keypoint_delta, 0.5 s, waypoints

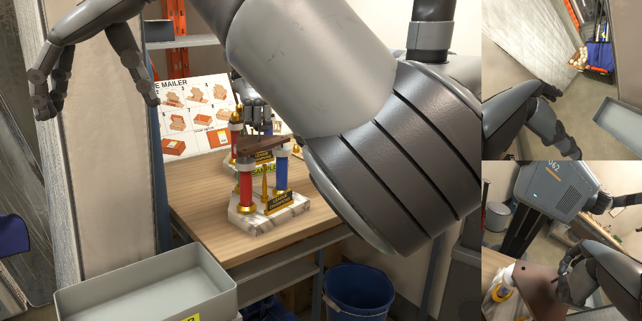R 36 286 885, 0 99 -10, 26 -10 -96, 0, tips 17 36 108, 24 52 109, 6 45 64, -14 43 57. L -173 101 454, 0 100 1, 99 -1 16, 96, tips 17 13 122, 29 -106 123, 6 -107 125, -18 -107 121. Base. Camera 509, -1 38 93, 100 3 0

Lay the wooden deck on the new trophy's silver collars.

R500505500t502508497i500492495m500500501r500499501 L500500500 B500500500
